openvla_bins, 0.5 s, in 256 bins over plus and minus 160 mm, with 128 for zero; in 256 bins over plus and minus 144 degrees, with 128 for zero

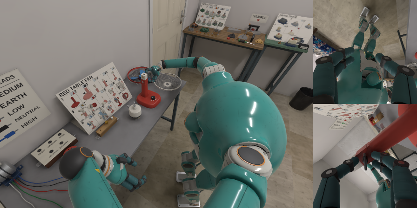R -67 -187 1054, -53 59 -61, 48 80 36, 27, tips 0 -22 146, 12 21 146, -12 23 146. L -69 240 517, 50 44 75, -47 -59 65, 46, tips 0 32 145, 12 -31 147, -12 -31 147. Base. Camera 796, 2 -70 -71

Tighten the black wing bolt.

128 128 128 128 128 128 22 128 134 128 128 123 128 128 123 128 128 128 128 128 128 128 94 128 128 128 128 128 128 128 128 128 128 128 128
